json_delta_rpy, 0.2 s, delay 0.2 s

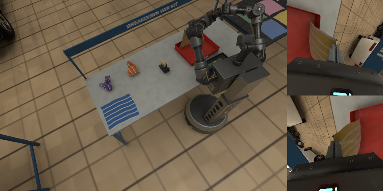R 693 -125 297, 67 11 -74, -73 -12 -68, 2. L 658 96 298, 67 11 -74, 73 12 68, 2. Base. Camera -431 899 1407, 45 -9 -89, -36 -93 -9

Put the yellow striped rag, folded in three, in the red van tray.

{"right": {"position": {"x": -10.8, "y": -1.5, "z": -12.6}, "rotation": {"roll": -0.1, "pitch": 2.4, "yaw": 0.1}}, "left": {"position": {"x": -9.4, "y": -1.3, "z": -13.1}, "rotation": {"roll": -0.5, "pitch": 2.3, "yaw": 0.1}}}
